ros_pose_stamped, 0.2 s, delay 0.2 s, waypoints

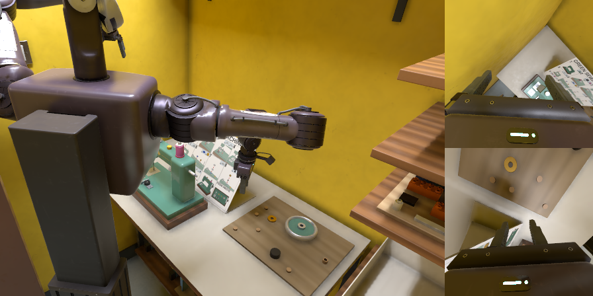R 327 -396 149, 0 0 -100, -98 17 0, 42. L 601 213 554, 39 -1 -92, -1 -100 0, 110. Base. Camera -601 -372 822, 87 7 -48, 11 -99 6
right_pose: {position: {x: 0.3270, y: -0.3956, z: 0.1487}, orientation: {x: 0.642, y: -0.766, z: 0.000, w: 0.001}}
right_gripper: {position: 0.0420}
left_pose: {position: {x: 0.6008, y: 0.2130, z: 0.5540}, orientation: {x: 0.980, y: -0.002, z: 0.198, w: 0.003}}
left_gripper: {position: 0.1100}
base: {forward: 0.0000, left: 0.0000, turn_left: 0.000}

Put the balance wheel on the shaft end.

right_pose: {position: {x: 0.3055, y: -0.4908, z: 0.1257}, orientation: {x: 0.522, y: -0.853, z: 0.002, w: 0.000}}
left_pose: {position: {x: 0.6014, y: 0.2131, z: 0.5537}, orientation: {x: 0.981, y: -0.002, z: 0.194, w: 0.004}}
base: {forward: -0.0001, left: -0.0001, turn_left: 0.000}
